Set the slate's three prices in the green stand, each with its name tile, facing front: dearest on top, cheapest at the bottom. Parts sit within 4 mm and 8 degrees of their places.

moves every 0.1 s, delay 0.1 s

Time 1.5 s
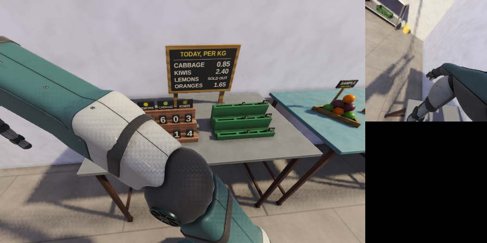C539 R393560308500600500406500535096t515488623i521606624m504606625e497547274 E499539

hold
B500500502
B500500506
B501500513
B502500520
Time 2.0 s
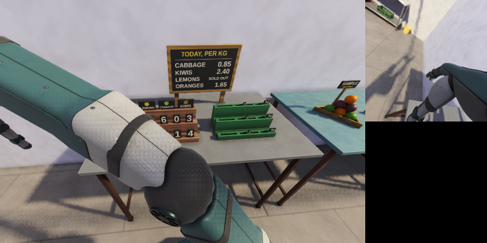C539 R393560308500600500406500535096t515488623i521606624m504606625e497547274 E499539

R500500500 B502500527
B502500533
R500500499 B502500539
R500500499 B503500544
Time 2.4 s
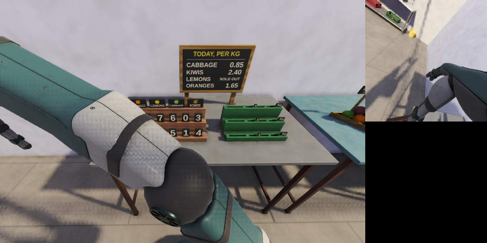C539 R393560308500600500406500535096t515488623i521606624m504606625e497547275 E499539

B503500549
B503500554
B504500559
R500499499 B504500564
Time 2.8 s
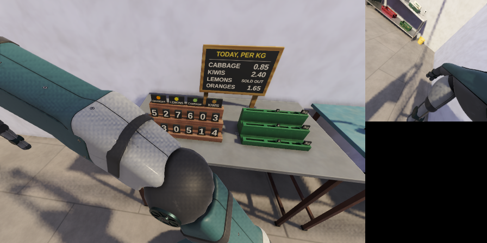C539 R393560308500600500406500535096t515488623i521606624m504606625e497547275 E499539

B504500569
B505500572
B505500575
B505500577
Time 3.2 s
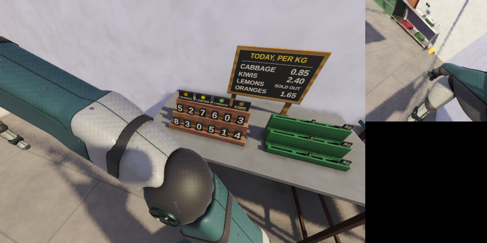C539 R393560307500600500406500535096t515488623i521606624m504606625e497547275 E499539

R500500499 B505500580
B505500582
B505500584
B506500585
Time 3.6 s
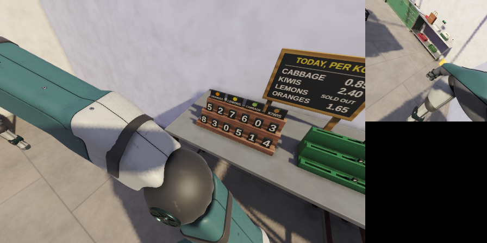C539 R393560307500600499406500535096t515488623i521606624m504606625e497547275 E499539

B506500585
B506500585
B505500584
B505500582
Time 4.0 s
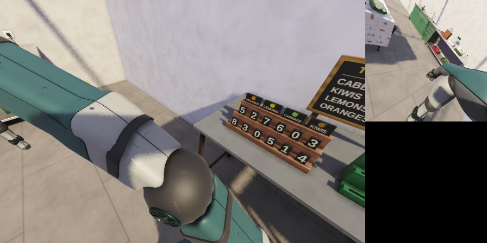C539 R393560307500600499406500535096t515488623i521606624m504606625e497547275 E499539

B505500581
B505500579
B505500576
B505500572
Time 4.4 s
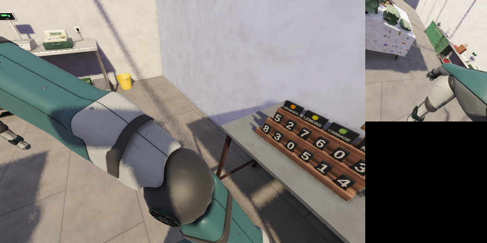C539 R393560307500600500406500535096t515488623i521606624m504606625e497547275 E499539

B505500569
B505500565
B504500560
B504500555
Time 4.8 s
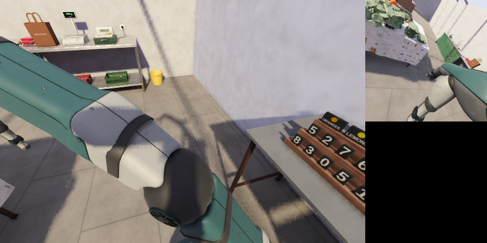C539 R393560307500600500406500535096t515488623i521606624m504606625e497547275 E499539

B503500550
R501500501 B503500544
B503500538
B502500533
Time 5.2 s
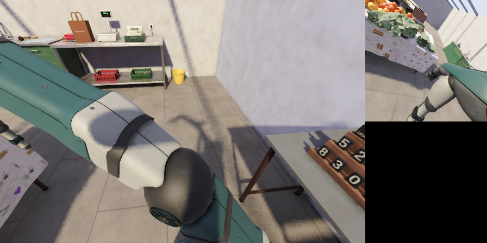C539 R393560308500600500406500535096t515488623i521606624m504606625e497547275 E499539

B502500527
B502500520
R500500501 B501500513
R501500502 B500500507
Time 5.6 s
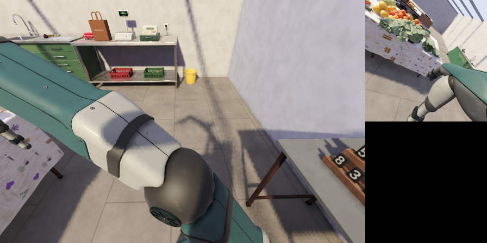C539 R393560308500600500406500535096t515488623i521606624m504606625e497547274 E499539

B504500502
B517500500
R500500502 B533500500
B543500501
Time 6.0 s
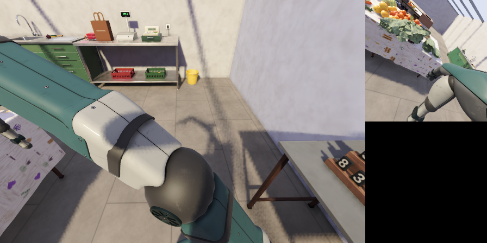C539 R393560308500600500406500535096t515488623i521606624m504606625e497547273 E499539

B544500501
B536500502
B521500502
hold
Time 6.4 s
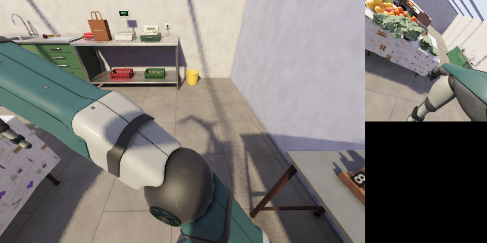C539 R393561308500600499406500535096t515488623i521606624m504606625e497547272 E499539

hold
hold
hold
hold
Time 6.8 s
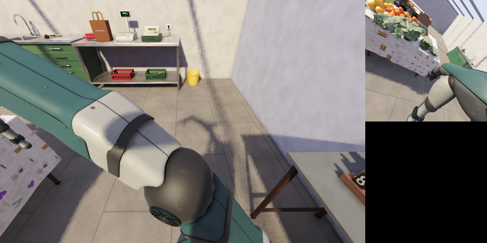C539 R393560308500600500406500535096t515488623i521606624m504606625e497547274 E499539

hold
hold
E498500
E486498
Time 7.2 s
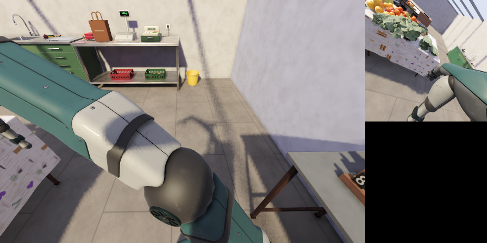C539 R393560308500600500406500535096t515488623i521606624m504606625e497547274 E499539

E463495
E433491
E403488
E376485
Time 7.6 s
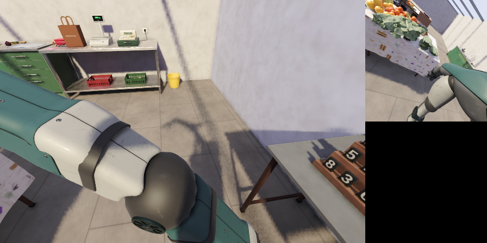C538 R380561288500600500401500517096t515488623i521606624m504606625e488548273 E489538

R500500499 E356482
E344480
E340480
E345480
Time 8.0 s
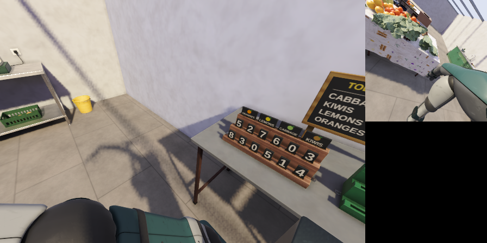C533 R367563207500600500410500456096t515488623i521606624m504606625e463550258 E453533

E359482
E380485
E408489
E440493
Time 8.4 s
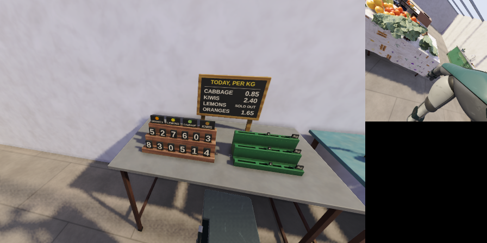C529 R401565136500600500450500413096t515488623i521606624m504606625e452552232 E419529

hold
hold
hold
hold
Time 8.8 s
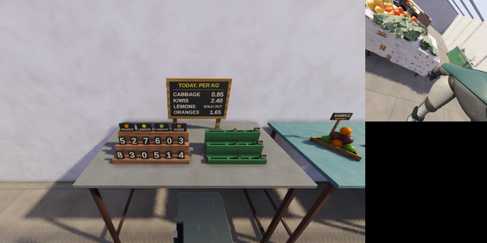C528 R416565122500600500464500407096t515488623i521606624m504606625e451552225 E410528

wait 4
Ri501500500
Ri502500500m501500500
Rm502500500
Rm502500500
Ri501500500
hold
hold
R498500501t500501500i500499500m500499500
R491500503500502500500t500511501i500485501m500488500
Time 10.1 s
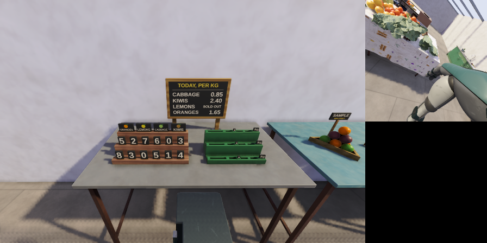C528 R416565122500600500464500407096t515488623i524605624m506606625e451552225 E410528

R481499506500504500500t500512501
R470500511500506500500t500515501i500487500m500488500
R461501515499507501500t500513500i500489500m500488500
R455500519499508501500t500512500i500488500m500488500
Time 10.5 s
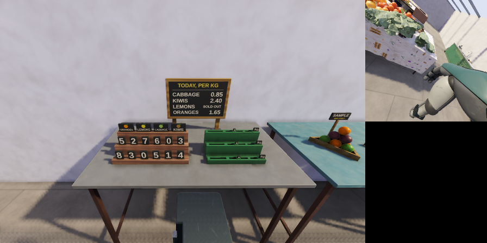C528 R407565125500600500458500409074t515502624i524589625m506593625e449552225 E410528

R452500522499509500500t500512500i500488500m500488500
R451502524500510500500t500512500i500488500m500488500
R451502526500510500500t500510500i500495500m500488500
R452501528499509501500t500508500i500495500m500495500
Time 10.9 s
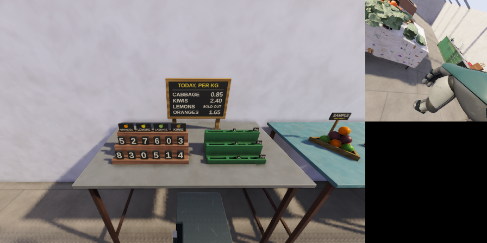C528 R386566134500600499445499416044t515517625i524574625m506578625e443552228 E410528

R453502530499509501500t500502500i500497500m500495500
R455502532500510501500t500503500
R455502533500510501500t500504499i500497499m500496499
R457502535500509501500t500502500i500499500m500499500
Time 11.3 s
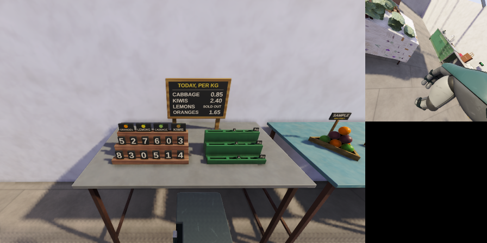C528 R367566147499600498434498425034t515522625i524571625m506571625e437552232 E410528

R459503537500509501500t500505499i500497499m500497499
R460503538500510501500t500499500i500501500m501500500
R460503539500510501500
R462503541500509501500
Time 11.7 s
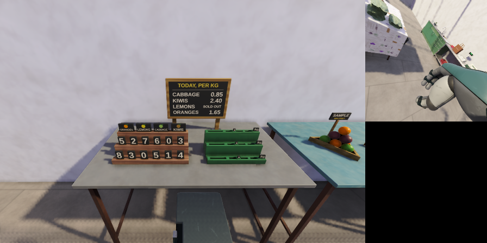C528 R349568162498600498424497435029t515525624i524569625m506569625e432552237 E410528

R464503543500509501500
R466503544500510501500
R467504544500510501500
R469504545500509501500m499500500
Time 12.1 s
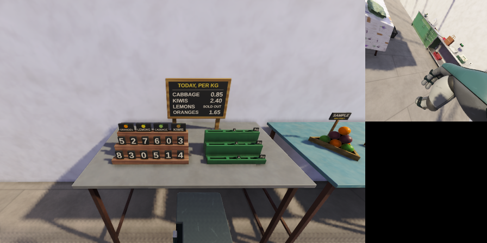C528 R334569180497600498415496447032t515523624i524570625m507570625e428552243 E410528

R471504547500509501500
R473504549500510501500
R474504549500510500500
R476504550500509500500
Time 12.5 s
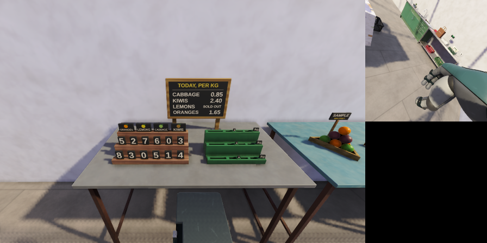C528 R322571200496600498409495460032t515523624i524570625m506570625e425552249 E410528

R478505551500509501500
R480505552500509501500
R482504552500509501500
R483505552500509501500
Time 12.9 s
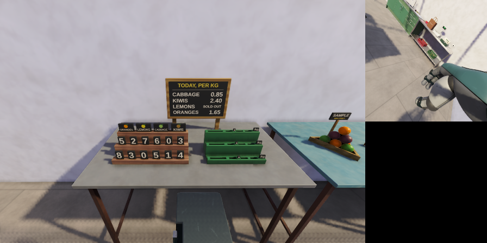C528 R312573221495600498404494473032t515523624i524570625m506570625e423552255 E410528

R485505553500509501500
R487505554500509500500
R489504555500509500500
R491504555500509501500
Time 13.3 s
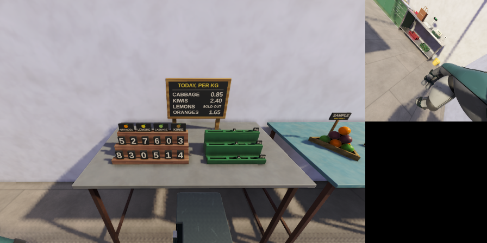C528 R306576243494600499401494487032t515523624i524570625m506570625e421552262 E410528

R493505555500509501500
R495505555500509500500
R497506555500509500500
R499505555500509501500
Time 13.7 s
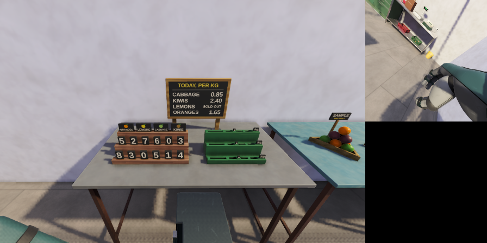C528 R303578267493600500400493501032t515523624i524570625m506570625e421552268 E410528

R501504555501509501500
R503505556501509500500
R505506556500509500500
R507505555500509501500
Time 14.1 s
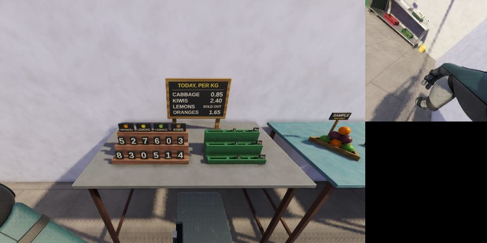C528 R304580290493600501401493515032t515523624i524570625m506570625e421552275 E410528

R509505554500509501500
R511505554500509500500
R512505554501509500500
R514505553501509500500
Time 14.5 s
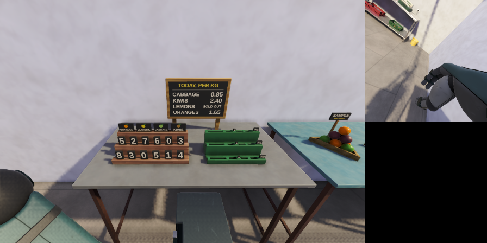C528 R307582313492600502405492529032t515523624i524570625m506570625e423552281 E410528

R517505552500509500500
R518505552500509500500
R520505552501509500500
R522506551501509500500
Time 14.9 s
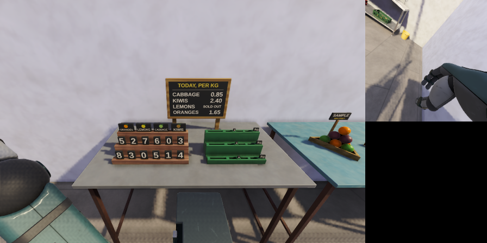C528 R314585335492600503409492542032t515523624i524570625m506570625e425552288 E410528

R524505550501509501500
R525504549500509501500
R527504548500509500500
R528505547500509500500
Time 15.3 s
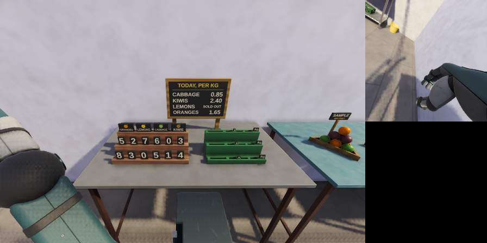C528 R324587356492600505416491554032t515523624i524570625m506570625e428552294 E410528

R530505546501509500500
R532505545501509500500
R534504544500509500500
R535504543500509500500
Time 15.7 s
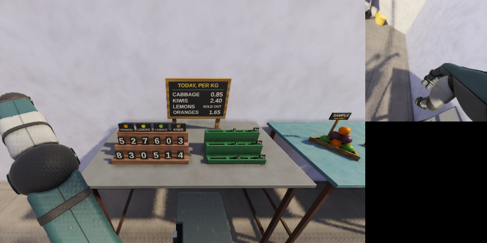C528 R337589376493600506424491565032t515523624i524570625m506570625e431552299 E410528

R536504541501509500500
R538504540501509500500
R536504536500508500500
R523503523500505500500
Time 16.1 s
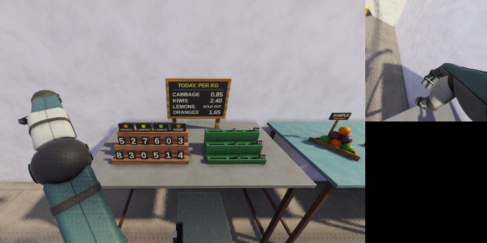C528 R352591393493600507434490574032t515523624i524570625m506570625e435552304 E410528

R509501508
hold
hold
hold
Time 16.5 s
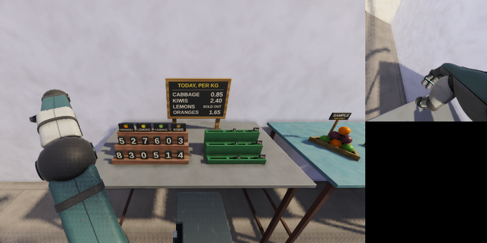C528 R356591397494599508436490576032t515523624i524570625m506570625e437552306 E410528

hold
R517501515500504500500
R535502530500507500500
R543502535500509500500
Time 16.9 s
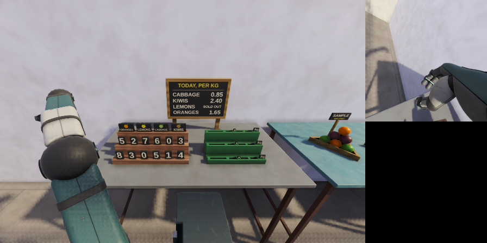C528 R362592402494600508439490579032t515523624i524570625m506570625e438553307 E410528

R543502532500509500500
R544502530500509500500
R546502530500509500500
R548503529501509500500
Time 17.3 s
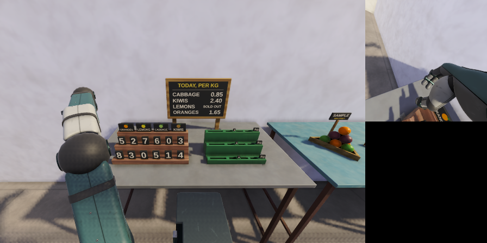C528 R380593415495600508451490586032t515523624i524570625m506570625e443553311 E410528

R549503527501509500500
R550502524500509500500
R550502523500509499500
R550503521500508499500
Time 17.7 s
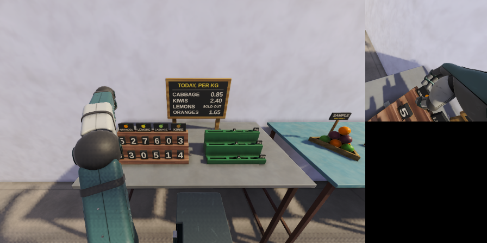C528 R401594426496599509463490592032t515523624i524570625m506570625e449553314 E410528

R551503520500509500500
R552502518500509500500
R553502516501509500500
R554502514501509500500
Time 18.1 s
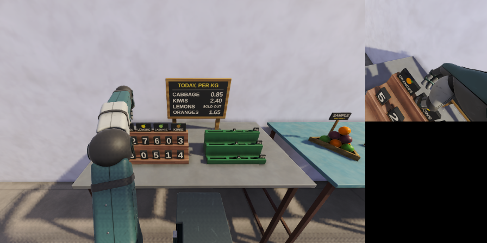C528 R422595435498599510476490596032t515523624i524570625m506570625e455554317 E410528

R554501513500509499500
R554501511500508499500
R553502509500509500500
R549501506500508500500
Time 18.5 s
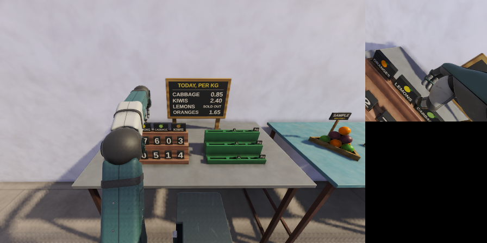C528 R445596440499599510489490599032t515523624i524570625m506570625e461554318 E410528

R542501504500506500500
R531500503500505500500
R521500501500503500500
R511500500
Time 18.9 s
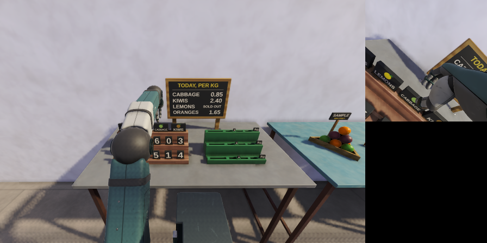C528 R461596442500599510498490599032t515523624i524570625m506570625e466554319 E410528

R505500500
R502500500500500500500
hold
R500501501t500504500i500497500m500496500
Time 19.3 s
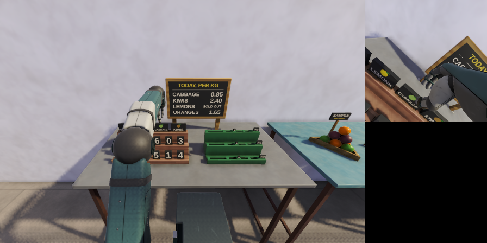C528 R463596442500599510499490599032t515523624i524570625m506570625e467554319 E410528

R500512503
R500524505i500497500m500496500
R500528504t500503500i500497500m500496500
R500524503t500503500i500497500m500496500
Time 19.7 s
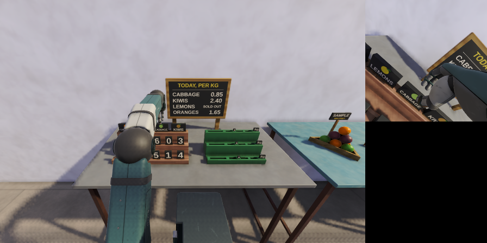C528 R463603443500599510499490599024t515527624i524567625m506566625e467555320 E410528

R500517502t500503500i500497500m500496500
R500511501t500503500i500497500m500496500
Rt500503500i500497500m500496500
R500501500t500503500i500497500m500496500
